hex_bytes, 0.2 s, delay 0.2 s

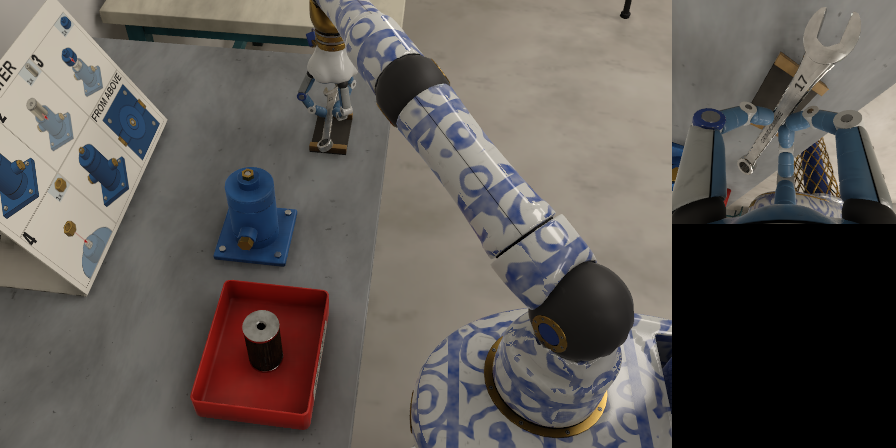R -5 815 965, 2 100 -10, 100 -2 -7, 9, tips 0 -21 135, 10 5 131, -3 5 131. Base. Camera 861, 0 76 65, 100 0 0

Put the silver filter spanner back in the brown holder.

8097FE864800800800FFA800800800800800800800800800800800800
